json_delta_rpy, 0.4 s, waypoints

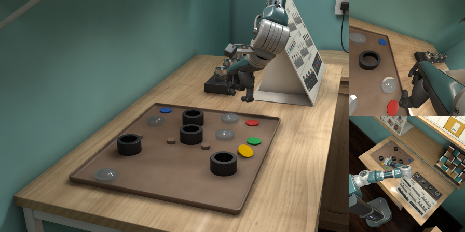R 177 -510 58, 0 -2 -100, -45 -89 1, 25, tips 16 20 107, 16 75 109, 6 44 73, -10 40 65, -21 39 58. Base. Camera 1167 64 494, -71 -58 -39, -62 78 -3

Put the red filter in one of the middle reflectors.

{"arm": {"position": {"x": 14.7, "y": 49.4, "z": -33.4}, "rotation": {"roll": 0.4, "pitch": 0.2, "yaw": 6.0}, "grip": 0.30, "thumb": {"thumb_x": -0.1, "thumb_y": -3.6, "thumb_z": -0.6}, "index": {"index_x": -0.2, "index_y": 2.1, "index_z": -1.6}, "middle": {"middle_x": -0.3, "middle_y": 0.0, "middle_z": 1.3}, "ring": {"ring_x": -0.1, "ring_y": 0.2, "ring_z": 1.0}, "little": {"little_x": 0.2, "little_y": -0.3, "little_z": 0.6}}, "base": {"forward": 0.1, "left": -0.1, "turn_left": 0.0}}
